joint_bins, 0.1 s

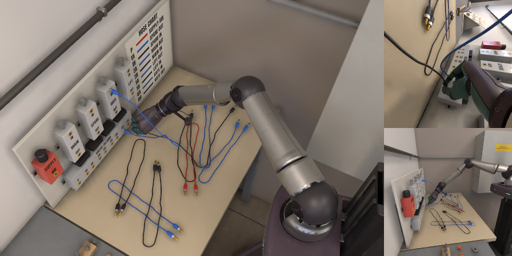R joints 48 78 20 55 -126 -48 1, 697 -302 67, 74 -16 -66, 21 98 0, 2, tips 15 34 124, 16 58 126, 7 45 64, -10 43 57, -22 41 52. Torso joints 792. Base. Camera 245 507 1280, 16 -57 -80, -96 -27 0

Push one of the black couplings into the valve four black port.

127 129 127 126 128 127 129 0 128 128 128 128 128 128 128 128 128 128 128 128 128 128 128 128 128 128 128
